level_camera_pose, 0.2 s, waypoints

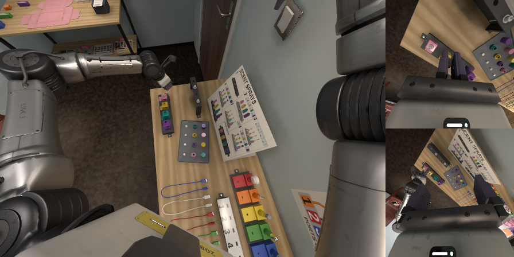R 153 159 401, 0 97 24, 91 10 -40, 94. L -133 554 459, 23 96 19, 63 0 -78, 11. Base. Head 24 69. Camera 751, 0 93 36, 100 0 0
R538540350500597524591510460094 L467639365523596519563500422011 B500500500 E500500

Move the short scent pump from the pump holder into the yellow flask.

L460643359524596517556500417000
